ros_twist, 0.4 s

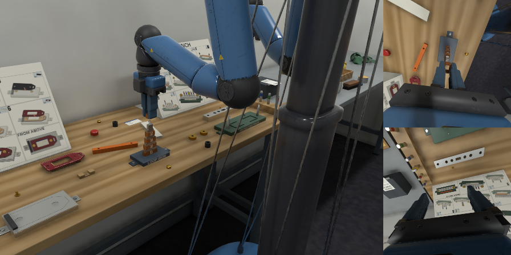R 396 -295 1077, 25 0 -97, 0 100 0, 94. L 272 233 995, 0 0 -100, -100 -6 0, 15. Base. Camera -496 765 1380, 67 -62 -42, -66 -75 4

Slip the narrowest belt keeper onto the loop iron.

right_twist: {linear: {x: 0.000, y: 0.000, z: 0.000}, angular: {x: 0.00, y: 0.00, z: 0.00}}
right_gripper: {position: 0.094}
left_twist: {linear: {x: 0.000, y: 0.000, z: -0.005}, angular: {x: 0.00, y: 0.00, z: 0.00}}
left_gripper: {position: 0.011}
cmd_vel: {linear: {x: 0.000, y: 0.000}, angular: {z: 0.000}}
